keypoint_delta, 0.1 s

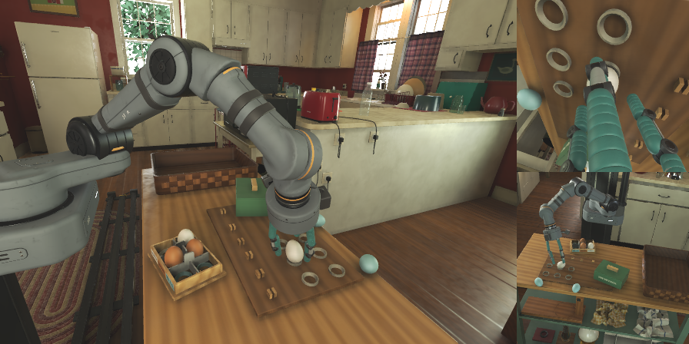R 99 373 505, 15 89 43, -25 46 -85, 62. Base. Camera 434, 1 35 94, 100 -4 0

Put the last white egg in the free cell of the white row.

R499490523492528468501500463 B500500500
